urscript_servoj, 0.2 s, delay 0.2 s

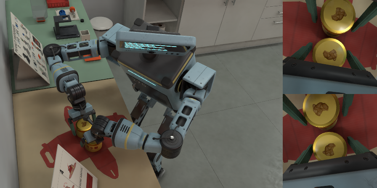R joints 110 48 -86 121 80 -70 1, 456 -126 40, 10 33 -94, 95 -31 0, 107. L joints 112 17 -88 91 95 -71 -36, 482 -45 41, -13 -37 -92, -95 32 1, 107. Torso joints 339. Base. Camera 1146 598 1249, -62 -38 -69, -59 80 10
servoj([1.9123, 0.8355, -1.4999, 2.1155, 1.3985, -1.2200, 0.0202]) # right
rq_move(6) # right
servoj([1.9623, 0.2934, -1.5347, 1.5960, 1.6577, -1.2383, -0.6344]) # left
rq_move(8) # left
set_torso([0.339])
set_base([0.000, 0.000, 0.0000])

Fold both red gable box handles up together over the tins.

servoj([2.0478, 0.8350, -1.4225, 2.0473, 1.5884, -1.3606, -0.0527]) # right
rq_move(7) # right
servoj([2.0908, 0.3361, -1.4822, 1.7078, 1.7404, -1.3464, -0.5350]) # left
set_base([0.000, 0.000, -0.0002])
